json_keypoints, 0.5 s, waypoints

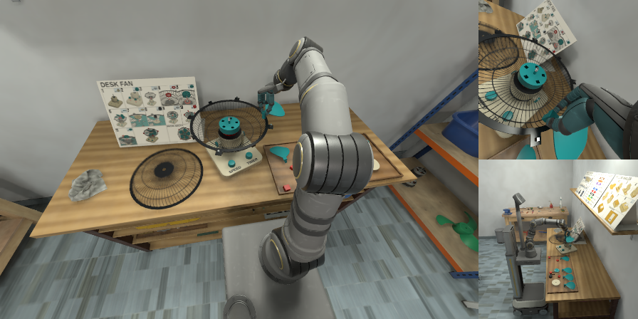R 493 -19 248, -14 0 -99, 86 50 -12, 4, tips 13 27 104, 13 50 105, 5 37 53. Base. Head -9 53. Camera 13 148 607, 60 -9 -79, -15 -99 0
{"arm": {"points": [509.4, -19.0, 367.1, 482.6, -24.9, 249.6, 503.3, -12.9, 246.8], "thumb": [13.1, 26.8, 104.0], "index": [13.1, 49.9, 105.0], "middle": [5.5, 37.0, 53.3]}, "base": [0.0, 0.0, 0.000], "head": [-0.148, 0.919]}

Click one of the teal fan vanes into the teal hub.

{"arm": {"points": [520.7, 55.6, 364.2, 507.3, 55.5, 244.5, 527.1, 58.3, 244.0], "thumb": [14.0, 42.0, 99.0], "index": [15.7, 36.2, 99.7], "middle": [5.4, 37.0, 53.2]}, "base": [0.0, 0.3, 0.000]}
